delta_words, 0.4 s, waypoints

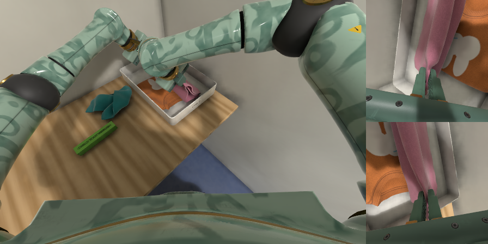R -6 372 400, 30 83 47, 61 -55 57, 7. L -137 374 534, 44 84 33, -61 55 -58, 8. Base. Camera 484, 0 87 50, 100 0 0

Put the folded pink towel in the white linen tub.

R left 19 down 20 near 17 tipaway 1 tipright 1 close 3 L left 18 down 20 near 17 tipaway 1 tipright 1 close 2 B500500500
